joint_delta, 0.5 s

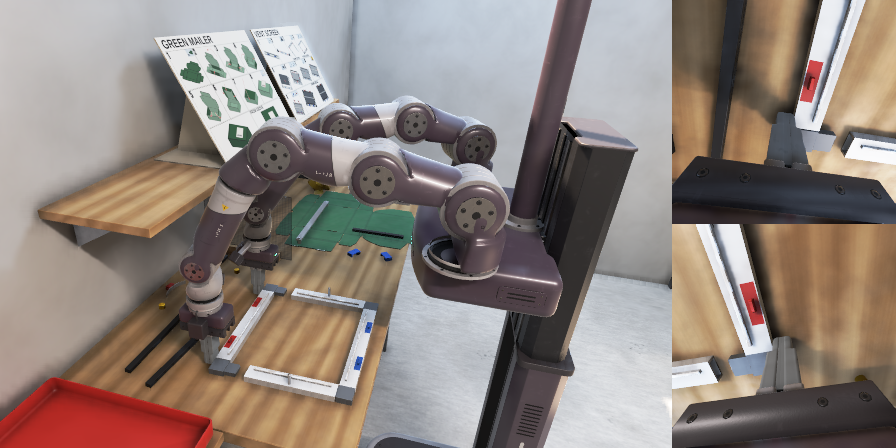R joints -22 71 13 60 0 36 111, 528 3 16, 1 1 -100, 100 1 1, 0. L joints 9 75 -8 86 0 27 82, 522 263 18, -1 0 -100, -100 -1 1, 0. Torso joints 839. Base. Camera 119 900 681, 21 -87 -44, -97 -25 4

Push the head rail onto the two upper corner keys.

R494470522539500468506500 L502479513538500470498500 B500500500
